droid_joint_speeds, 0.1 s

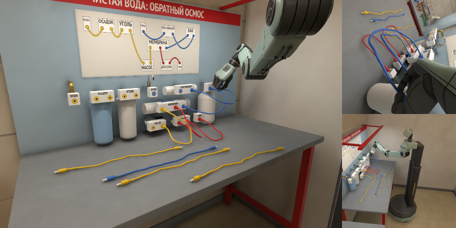R joints 59 64 48 39 -109 -130, 558 -557 233, 40 -29 -87, 28 94 -18, 0, tips 23 44 128, 25 64 130, 8 52 84, -13 49 75. Torso joints 605. Base. Camera -41 609 396, 64 -73 -24, -76 -65 -1

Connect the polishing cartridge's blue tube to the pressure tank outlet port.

[-0.03, 0.09, -0.18, -0.02, 0.09, -0.03, 1.00, 0.000, -0.039, 0.030, -0.010, 0.029, 0.030, 0.000, 0.001, -0.022, 0.000, 0.000, -0.011, 0.000, 0.000, 0.000, 0.00]
